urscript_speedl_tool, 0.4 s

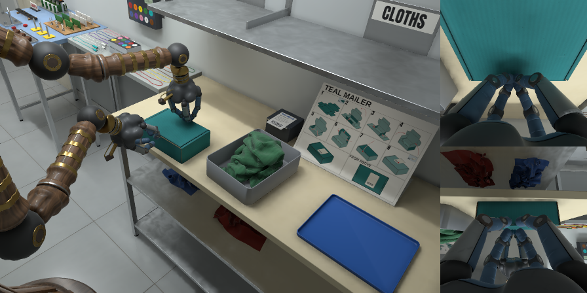R -229 782 1044, 49 66 56, -23 -53 82, 21, tips 0 -20 179, 19 0 179, -1 21 179, -21 1 179. L -101 778 1192, 10 99 11, -99 11 -6, 0, tips 0 9 178, 8 -1 179, -1 -10 181, -9 0 180. Base. Camera 1733, 2 61 79, 100 -4 0

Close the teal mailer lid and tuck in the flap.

speedl(in_tool([0.004, -0.004, -0.077, -0.23, -0.22, 0.01]), a=5) # right
rq_move(229) # right
set_thumb([0.000, 0.000, 0.000]) # right
set_index([0.000, 0.000, 0.000]) # right
set_middle([0.000, 0.000, 0.000]) # right
set_ring([0.003, -0.001, -0.001]) # right
speedl(in_tool([0.001, 0.001, 0.004, 0.00, 0.00, 0.00]), a=5) # left
rq_move(255) # left
set_thumb([0.000, 0.000, 0.000]) # left
set_index([0.000, 0.000, 0.000]) # left
set_middle([0.000, 0.000, 0.000]) # left
set_ring([0.000, 0.000, 0.000]) # left
set_base([0.000, 0.000, 0.000])
